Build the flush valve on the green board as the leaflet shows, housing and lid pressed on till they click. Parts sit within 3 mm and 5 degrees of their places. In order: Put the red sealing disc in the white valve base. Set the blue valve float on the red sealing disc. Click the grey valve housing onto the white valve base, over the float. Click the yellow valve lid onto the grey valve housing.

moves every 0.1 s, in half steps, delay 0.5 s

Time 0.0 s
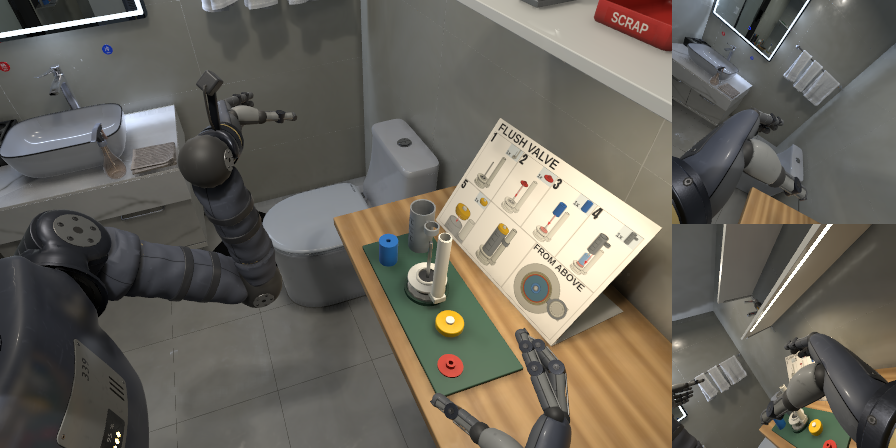C543 R532613312460505591582457538096t515488623i521606624m504606625r487607622l472604602e485627197 L461590429566524571573498432096t515512623i521394624m504394625r487393622l472396602e450658386

hold
Lm500502500
Li498500500m500519499r500511501l500502501
Li496500500m500544485r500542494l502524507
Li495500500m502555462r502563467l506554496
Lm502541456r503551448l507561468
Li498500500m502518469l505539455
Ll501511465
Lm500501493l500499483
Lr500500495
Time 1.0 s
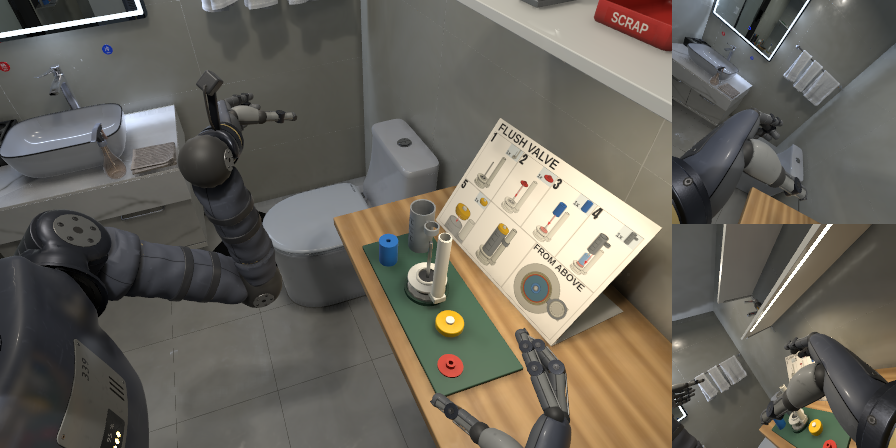C543 R532613312460505591582457538096t515488623i521606624m504606625r487607622l472604602e485627197 L461590429566524571573498432080t515512623i517394624m504438610r488437614l474423609e450658386

Ll501500497
L498498501502498499500
L497494503503496497500
L497488505506496493500
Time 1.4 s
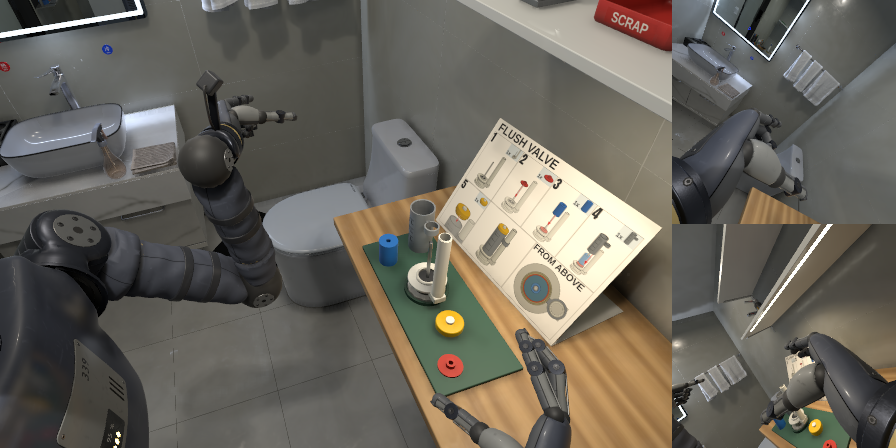C543 R532613312460505591582457538096t515488623i521606624m504606625r487607622l472604602e485627197 L461590429566524571573498432071t515512623i516395624m506456579r490460571l478461564e450658386

L494484509509494490500e489502518
L491482510511492489500e483504525
L491476510516490488500e481504524
L489470510519490484500e481504526
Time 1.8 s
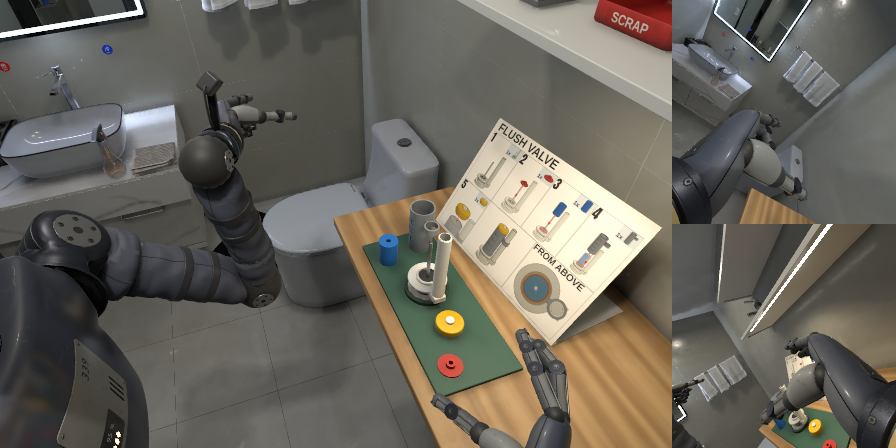C543 R532613312460505591582457538096t515488623i521606624m504606625r487607622l472604602e485627197 L461590430566523572574498433072t515512623i516395624m506457575r490460567l479461560e449659386

L489466510521490483500e478502529
L490464508524490479500e473502532
L490460506528490479500e468502535
L491456502531492477500e465500538
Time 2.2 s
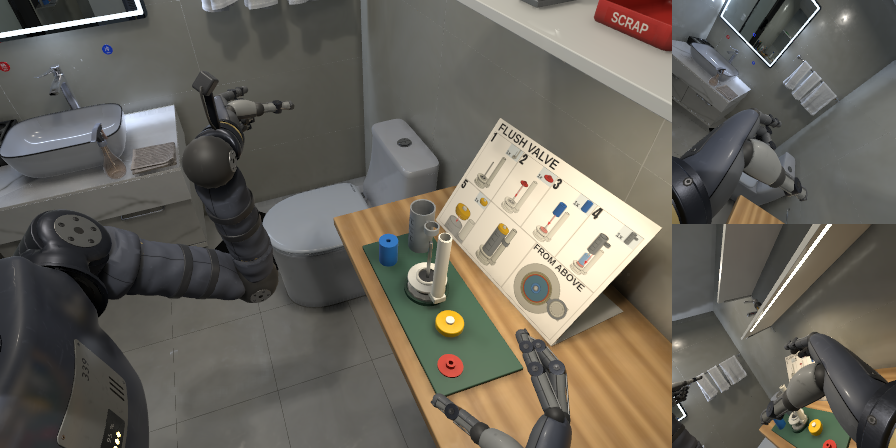C543 R532613312460505591582457538096t515488623i521606624m504606625r487607622l472604602e485627197 L460585432563511577578497437072t515512623i516395624m506457575r490460567l479461560e446659391

L492454498533496476500e462498542
L496452493538498475500e458498543
L499450489542502474500e455496544
L505452483544506476500e450492547
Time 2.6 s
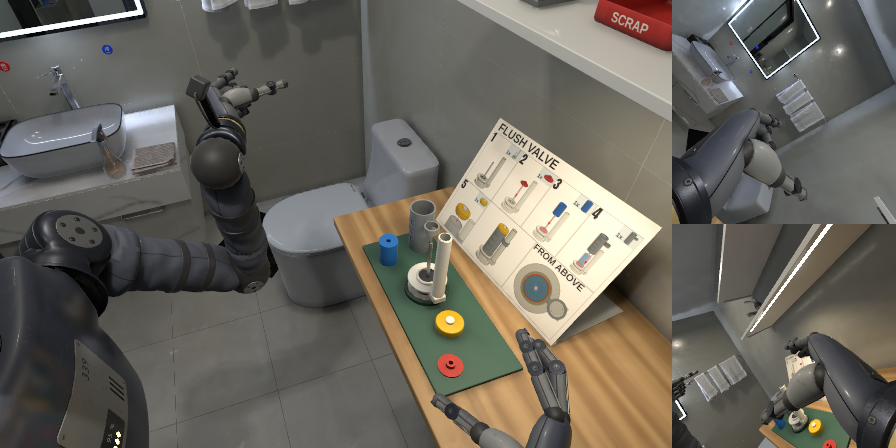C543 R532613312460505591582457538096t515488623i521606624m504606625r487607622l472604602e485627197 L457576434556487582582496443072t515512623i516395624m506457575r490460567l479461560e441660398

L510454478545512477500e446488548
L514456471549518480500e444484547
L519462466548524482500e442482547
L527468462549530486500e440476546
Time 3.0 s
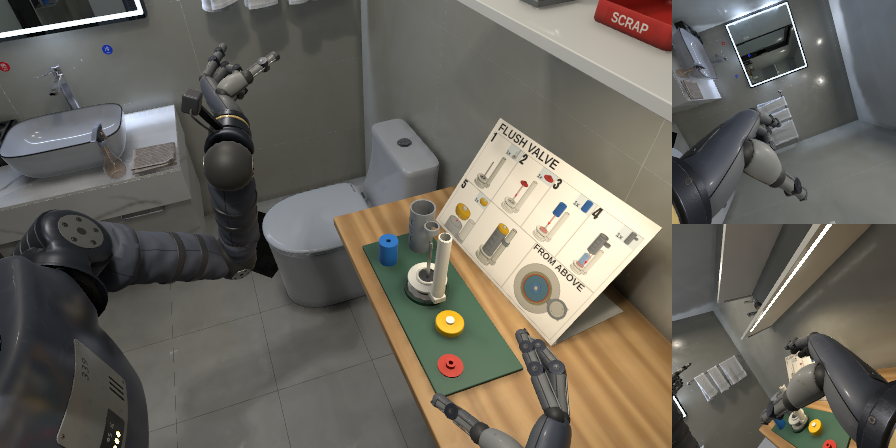C543 R532613312460505591582457538096t515488623i521606624m504606625r487607622l472604602e485627197 L456564432550455574582497443072t515512623i516395624m506457575r490460567l479461560e432659407

L534476457548536490500e436470545
L539486454547542496500e435466543
L546494452545548502500e437462541
L553504448541554509500e442458538
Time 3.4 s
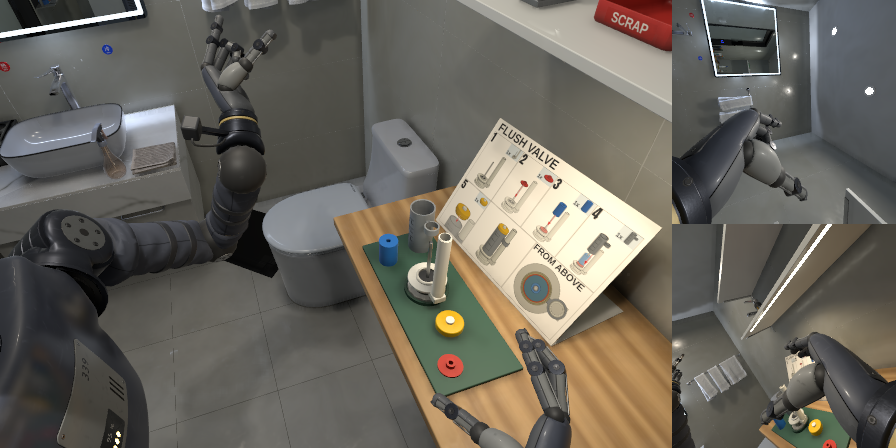C543 R532613312460505591582457538096t515488623i521606624m504606625r487607622l472604602e485627197 L459553425548425546574506433072t515512623i516395624m506457575r490460567l479461560e420655417

L559514443539560517500e446454533
L566524437537564524500e455454528
L574536424533568532500e471458523
L577544413531570539500e490466516
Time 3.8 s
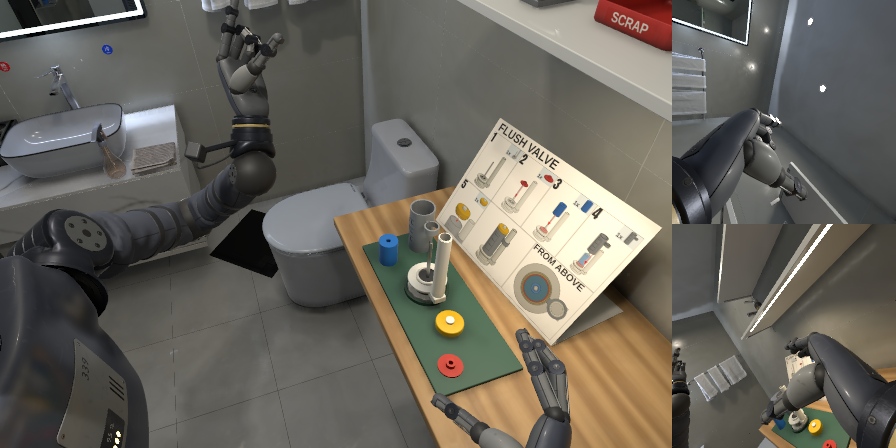C543 R532613312460505591582457538096t515488623i521606624m504606625r487607622l472604602e485627197 L467549415551414508556526421072t515512623i516395624m506457575r490460567l479461560e410650424

L575550406529566545500e506480508
L569554402528558549500
L564556399526552548500
L558556397526544548500
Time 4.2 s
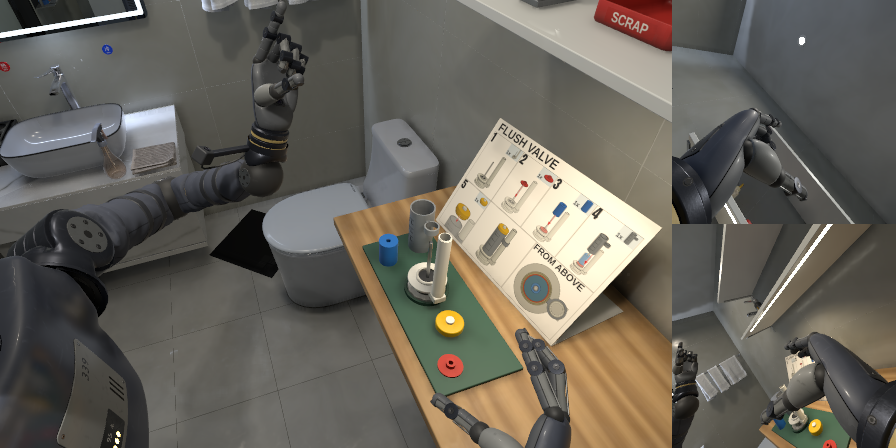C543 R532613312460505591582457538096t515488623i521606624m504606625r487607622l472604602e485627197 L483555397554430453504557418072t515512623i516394624m506457575r490460567l479461560e399639433

L551558400528538549500
L548562405530532549500
L544566412530526549500
L539568421530518549500
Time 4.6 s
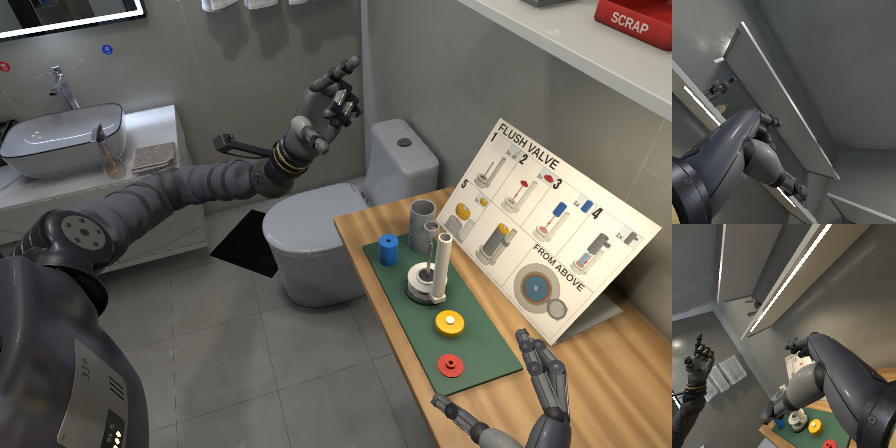C543 R532613312460505591582457538096t515488623i521606624m504606625r487607622l472604602e485627197 L498568374543461419449564442072t515512623i516394624m506457575r490460567l479461560e403636434

L537570431532512550500
L533568445532504550500e557478486
L530566458531498547500e553468489
L529564470532492544500e548466490
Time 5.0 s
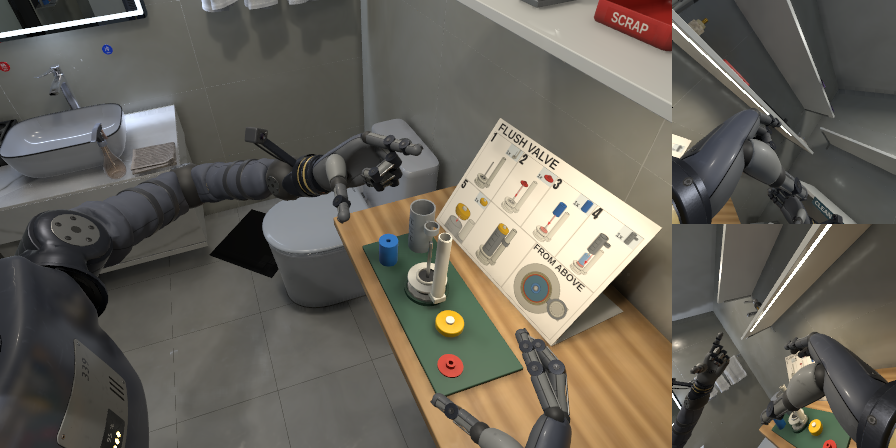C543 R532613312460505591582457538096t515488623i521606624m504606625r487607622l472604602e485627197 L507582355531490406420550468072t515512623i516394624m506457575r490460567l479461560e412634433

L527560484532486542500e547466488
L524554496531482537500e543464487
L522548504531478533500e541464486
L519540513529474530500e539462486
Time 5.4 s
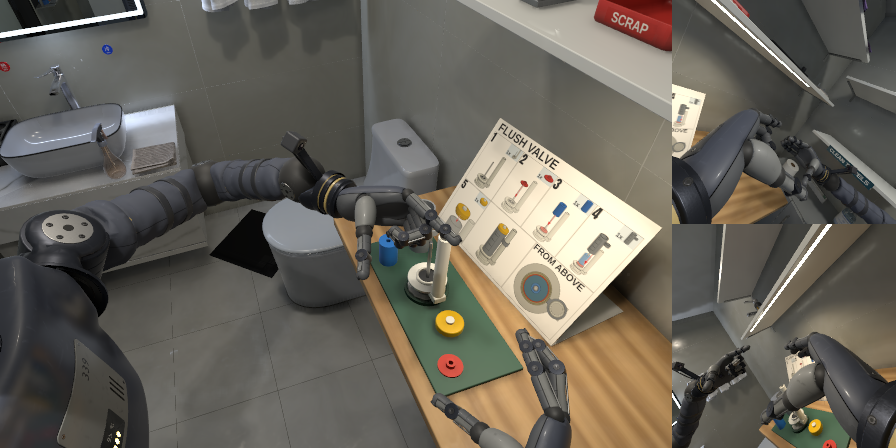C543 R532613312460505591582457538096t515488623i521606624m504606625r487607622l472604602e485627197 L516601341522525406403518483072t515512623i515394624m506457575r490460567l479461560e427629429

L517532521528470526500e535462486
L516524525525470521500
L513518528525470517500
L510510532523468514500
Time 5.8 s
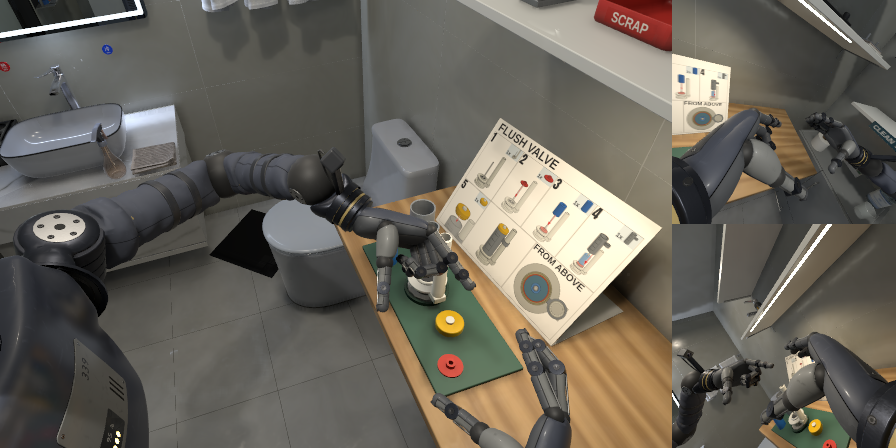C543 R532613312460505591582457538096t515488623i521606624m504606625r487607622l472604602e485627197 L521613340522549416404497474072t515512623i515394624m506457575r490460567l479461560e434623427

L508504533522470510500e523464485
L506500533519472507500e518466488
L504496530517472505500e518468486
L503494528515474504500
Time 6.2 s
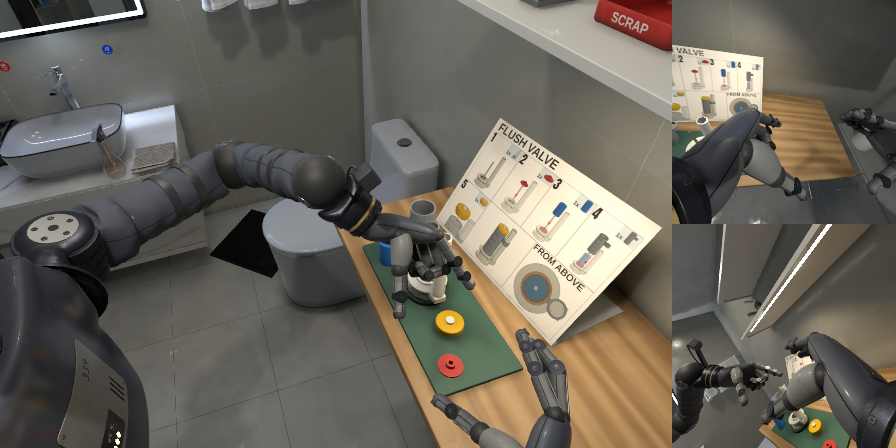C543 R532613312460505591582457538096t515488623i521606624m504606625r487607622l472604602e485627197 L525620345528569433413488452072t515512623i515394624m506457575r490460566l479461560e442616424

L502490525514478502500
L499492520510482501500
L500490516508484500500
L500492515508488500500
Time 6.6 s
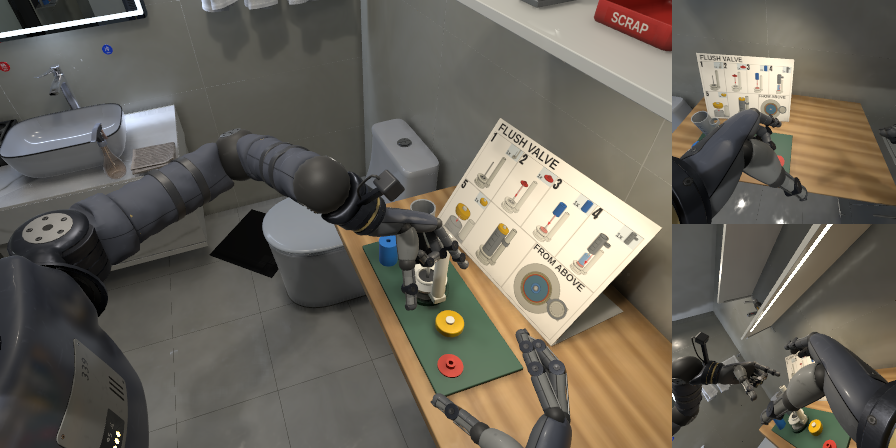C543 R532613312460505591582457538096t515488623i521606624m504606625r487607622l472604602e485627197 L527621353536580452428491432072t515512623i515394624m506457575r490460566l479461560e446609421

L499496510506492500500
L498498506502494501500
L499498502
hold
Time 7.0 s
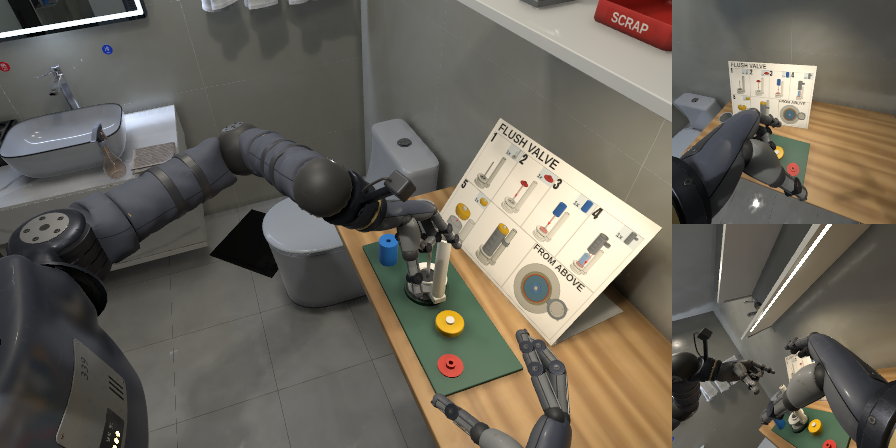C543 R532613312460505591582457538096t515488623i521606624m504606625r487607622l472604602e485627197 L527619359541584466440497420072t515512623i515394624m506457575r490460566l479461560e449604419

hold
L501514502t500498501i500502501
L503534503t500490501i500510501e492512508
L505558505t500488501i500512501
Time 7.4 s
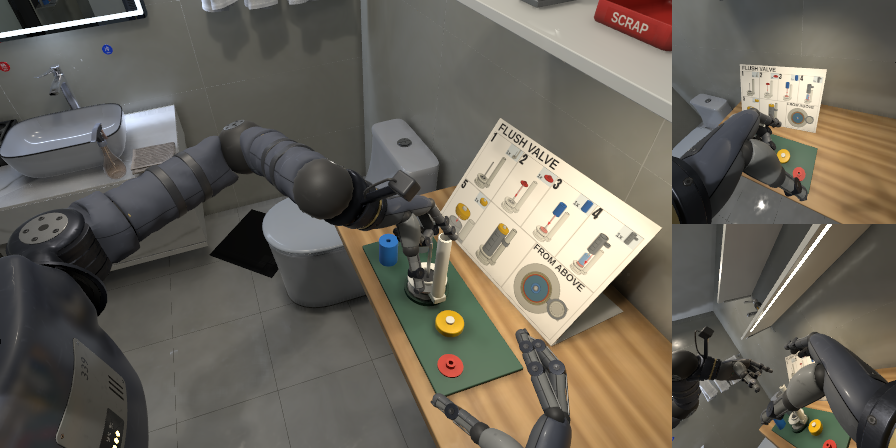C543 R532613312460505591582457538096t515488623i521606624m504606625r487607622l472604602e485627197 L527619361543585471445500417072t515512623i515394624m506457575r490460566l479461560e450603418

L508576508t500487501i500512500
L510590509i500512490
L510596509t500496499i500514484e488546505
L511600507t500499497i501511484e489544503
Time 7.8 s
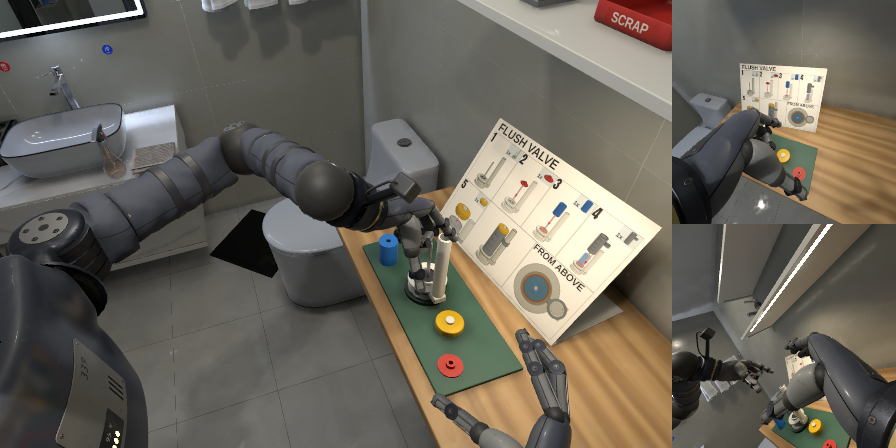C543 R532613312460505591582457538096t515488623i521606624m504606625r487607622l472604602e485627197 L528622361543585471445500417067t515510624i516398625m506457575r490460566l479461560e450604418

L511598507501500498500t500495493i501509491e489544501
L510598509t500490486i501510497e490546497
L512598509t500489484i500505500e491544496
L513596506t501490488i501505500e497544489
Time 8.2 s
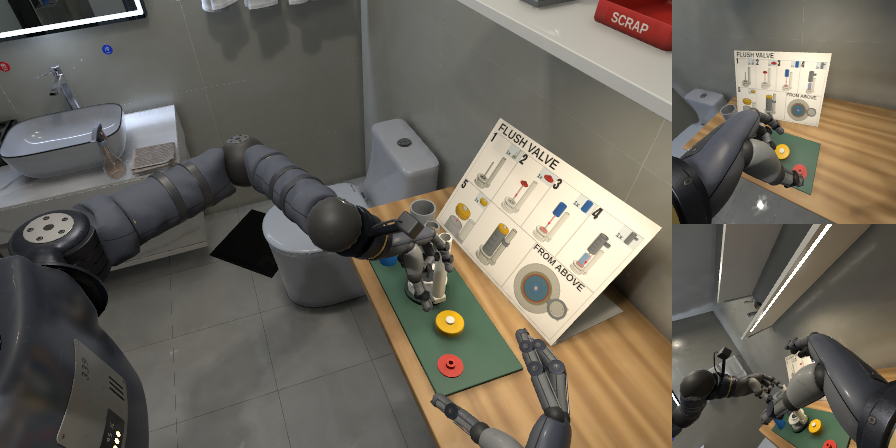C543 R532613312460505591582457538096t515488623i521606624m504606625r487607622l472604602e485627197 L530641363543585471445499417044t515496625i516418617m506457575r490460566l479461560e447614420

L514592502t501491494e499542487
L515576498t501491498
L513556497t500493498i501509497m500500498r500499498l500500499
L510536494t500501500i500501500m500500499r500499500
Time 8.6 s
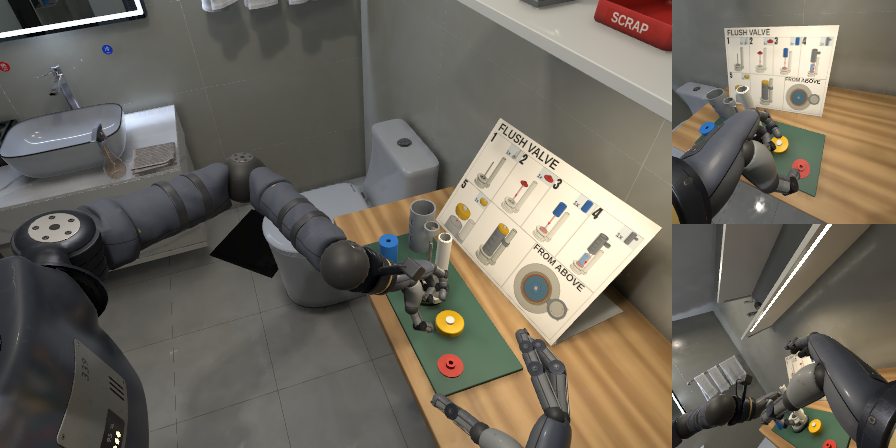C543 R532613312460505591582457538096t515488623i521606624m504606625r487607622l472604602e485627197 L532660365544585471445500417030t516488615i517429608m506457575r490460566l479461560e446621420

L507522496t500499500
L504510499t501492497i501506497m500500499r500500499l500500499
L502506499t501498500i500498500m500500501r500501500l500500501
Li499497501l500500501
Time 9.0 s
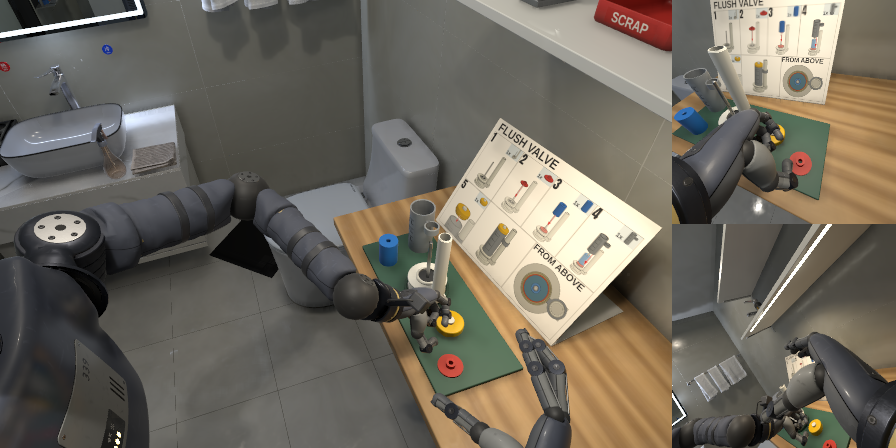C543 R532613312460505591582457538096t515488623i521606624m504606625r487607622l472604602e485627197 L536678365544585471445500417017t517477607i518432608m506457575r490460566l479461560e445630417

Lr500500501
Lt500501501
hold
L500502500
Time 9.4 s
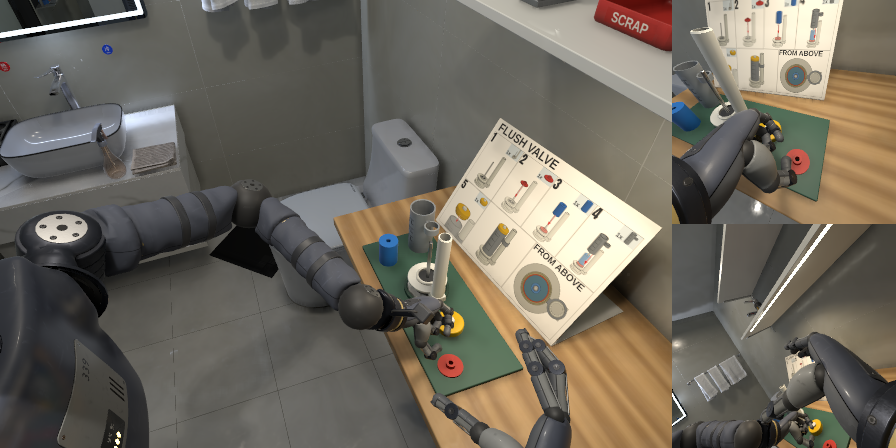C543 R532613312460505591582457538096t515488623i521606624m504606625r487607622l472604602e485627197 L537683364544585471445500417009t517471605i518437606m506457573r490460565l479461559e446633415

L503516497
L506534491
L512548485e512518478
L517554484502500501500e515518473
L514544487
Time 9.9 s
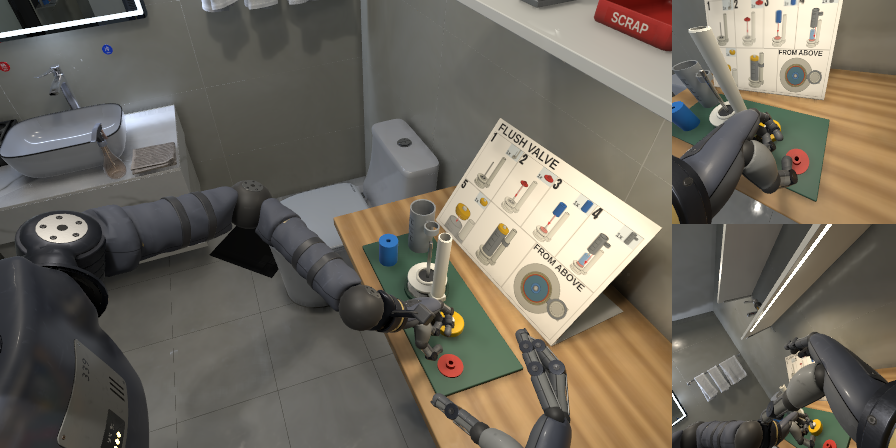C543 R532613312460505591582457538096t515488623i521606624m504606625r487607622l472604602e485627197 L537683364544585471445500417015t517474607i517432608m506457574r490460566l479461560e446633414

L510526492
L505514495
L503506497
L502502501
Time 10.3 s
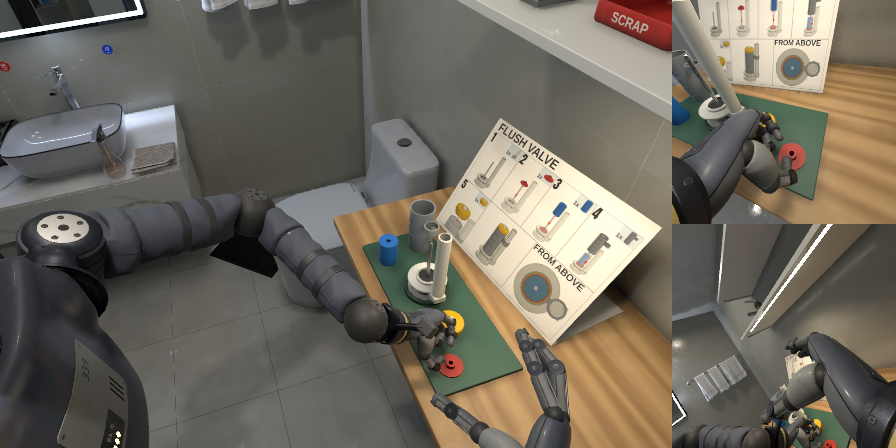C543 R532613312460505591582457538096t515488623i521606624m504606625r487607622l472604602e485627197 L539691362544585471445500417014t517474607i517432608m506457574r490460566l479461560e448636412

hold
hold
Lt500496500i501504500
Lt500495500i501505500
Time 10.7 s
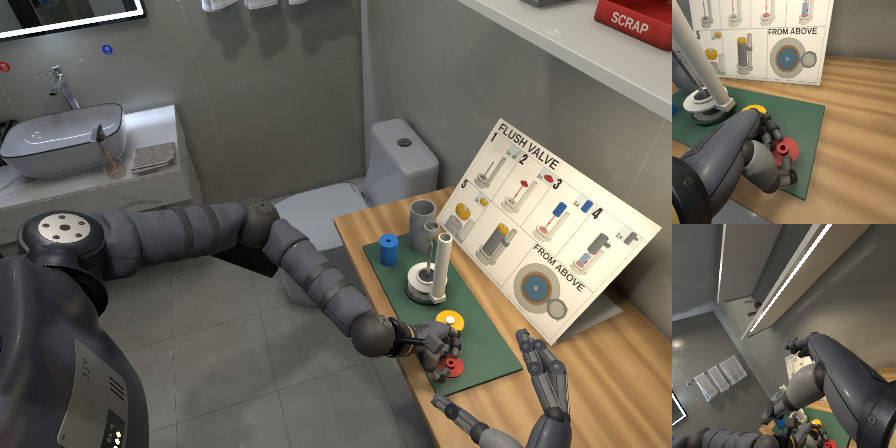C543 R532613312460505591582457538096t515488623i521606624m504606625r487607622l472604602e485627197 L541697360543586472445500417014t517474607i517432608m506457574r490460566l479461560e450640407

Li501505500
Li500505500
Li500505500
Lt500499500i500505500
Lt500501499i500501499
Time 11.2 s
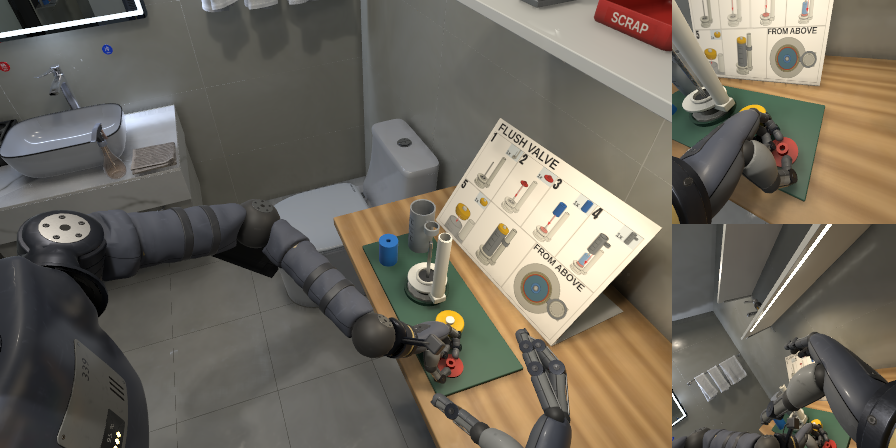C543 R532613312460505591582457538096t515488623i521606624m504606625r487607622l472604602e485627197 L541697360543586472445501417010t517471607i518435608m506457574r490460566l479461560e450640407

Lt500498498i500502498m500500499r500500498l500500499
Lt500496497i501504497m500500497r500500497l501500497
Lt501495498i501505498
L498498499t501495498i501507497m500500497r500500497l501500497
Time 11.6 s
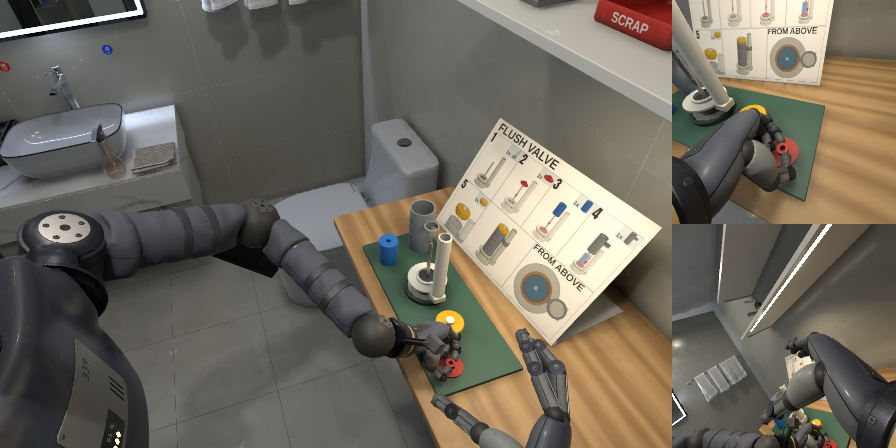C543 R532613312460505591582457538096t515488623i521606624m504606625r487607622l472604602e485627197 L541697360543586472445501417006t517469607i518439609m506457574r490460566l479461560e450640407

L496484501m500500497r500500497l501500497
L492468506t500495498m500500497
L480448520m500500497r500500497l500500498
L467436531m500500497l500500498e473464547
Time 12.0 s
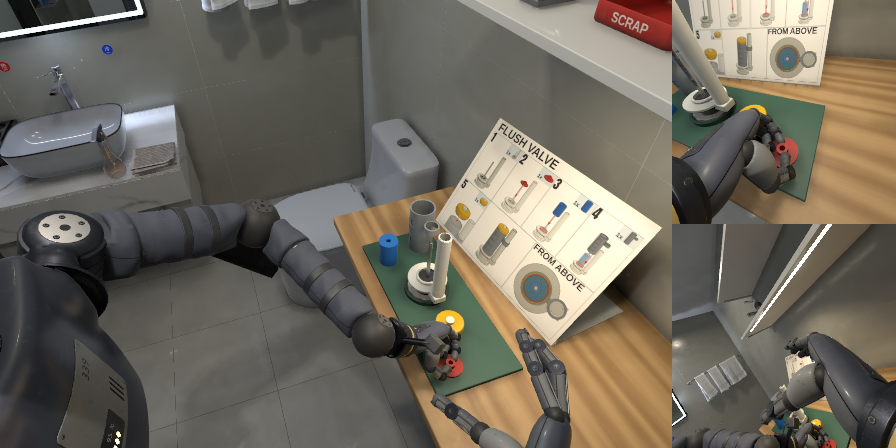C543 R532613312460505591582457538096t515488623i521606624m504606625r487607622l472604602e485627197 L542697360543586472445501417005t518468606i518439608m506457572r490460564l479461558e450640407

L460428543500502500500m500500497r499500497l500500498e465456555
L457428553e454456558
L461432562m500500497r500499498l500499498e448456557
L466434567500502500500
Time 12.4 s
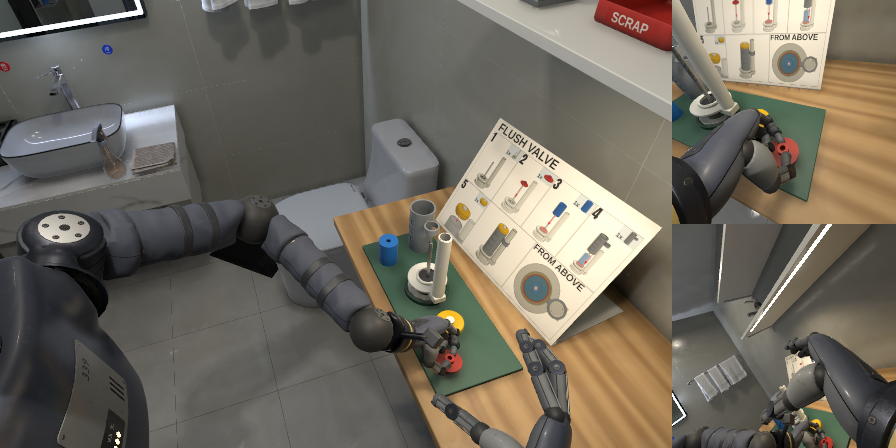C543 R532613312460505591582457538096t515488623i521606624m504606625r487607622l472604602e485627197 L539691362543586472445501417005t518468606i518440608m506457568r491460561l480461555e448637411

L470438573499504502500
L478440577m500499499r499499499l500499499
L485442581498504499500
L491446582e444458531
